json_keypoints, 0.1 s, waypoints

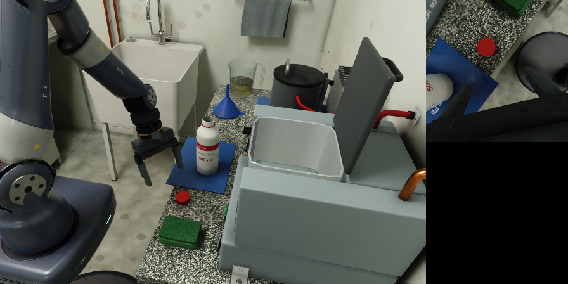R 277 244 60, 29 -17 -94, -61 -80 -4, 97. Camera 523 -347 646, -14 79 -60, 98 20 3
{"arm": {"points": [242.1, 264.6, 172.6, 312.4, 290.8, 62.2, 241.5, 197.6, 57.1]}}

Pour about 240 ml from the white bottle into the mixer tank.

{"arm": {"points": [197.6, 296.8, 176.0, 284.5, 323.4, 74.4, 211.5, 216.5, 66.7]}}
